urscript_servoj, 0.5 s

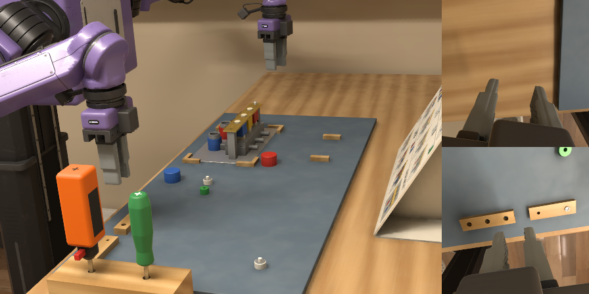R joints 136 117 53 135 -49 -135 77, 316 -414 130, 1 1 -100, -6 -100 -2, 22. L joints 75 84 106 115 -54 -112 47, 429 384 128, 0 -1 -100, -34 -94 1, 40. Torso joints 741. Base. Camera 806 -1419 558, -27 90 -34, 96 27 -7
servoj([2.3725, 2.0370, 0.9254, 2.3501, -0.8550, -2.3542, 1.3362]) # right
rq_move(196) # right
servoj([1.3059, 1.4702, 1.8495, 2.0140, -0.9476, -1.9470, 0.8281]) # left
rq_move(147) # left
set_torso([0.741])
set_base([0.000, 0.000, 0.0000])

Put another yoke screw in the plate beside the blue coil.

servoj([2.3956, 2.2942, 0.8998, 2.1902, -1.1009, -2.3742, 0.9620]) # right
servoj([1.3043, 1.4699, 1.8483, 2.0135, -0.9511, -1.9442, 0.8263]) # left
set_base([0.000, 0.000, -0.0001])
